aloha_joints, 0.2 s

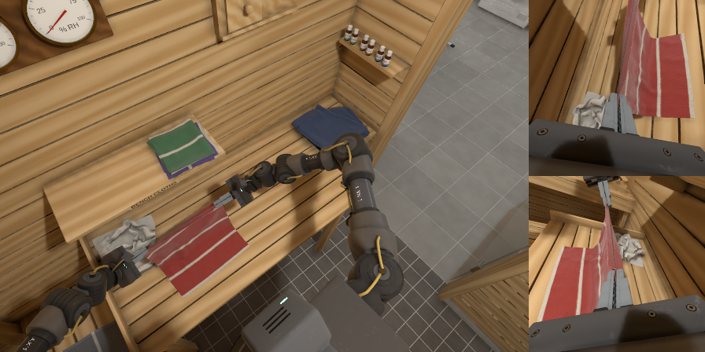R joints 87 48 -123 94 7 22 -138, 595 -172 206, 28 87 -41, 87 -5 49, 2. L joints 94 39 -119 99 -16 3 -135, 612 123 209, 33 -67 -67, -87 6 -49, 2. Torso joints 808. Base. Camera 122 47 1189, 39 -37 -85, -66 -75 2
[1.649, 0.678, -2.074, 1.729, -0.274, 0.059, -2.349, 0.02, 1.519, 0.839, -2.142, 1.646, 0.115, 0.385, -2.413, 0.02, 0.808, 0.000, 0.000, 0.000]

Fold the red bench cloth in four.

[1.568, 0.666, -2.081, 1.683, -0.200, 0.014, -2.435, 0.00, 1.433, 0.806, -2.137, 1.567, 0.179, 0.387, -2.484, 0.00, 0.808, 0.000, 0.000, 0.000]
